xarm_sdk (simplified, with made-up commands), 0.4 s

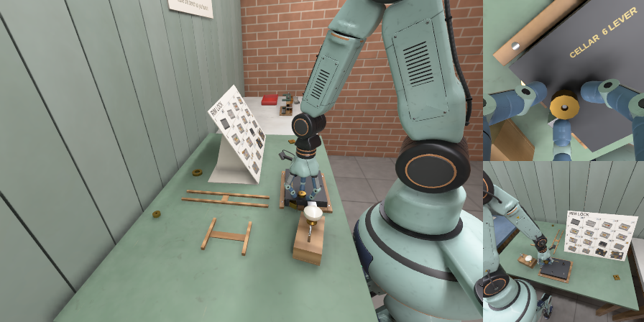R 231 -126 49, 0 0 -100, -92 -40 0, 37, tips 0 -26 146, 23 14 146, -25 12 146. Base. Camera 290 495 524, 20 -85 -49, -98 -20 -6
arm.set_servo_cartesian([230.8, -126.4, 48.8, -179.9, 0.1, -66.3])
arm.set_gripper_position(222)
arm.move_thumb(0.0, -25.7, 146.1)
arm.move_index(22.7, 13.6, 146.0)
arm.move_middle(-24.6, 12.3, 146.4)
base.move(0.0, 0.0, 0.0)

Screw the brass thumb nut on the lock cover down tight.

arm.set_servo_cartesian([231.1, -127.6, 48.7, -179.9, 0.1, -34.1])
arm.set_gripper_position(215)
arm.move_thumb(0.0, -25.5, 146.1)
arm.move_index(22.6, 13.5, 146.1)
arm.move_middle(-22.6, 13.3, 146.4)
base.move(-0.1, 0.1, 0.0)
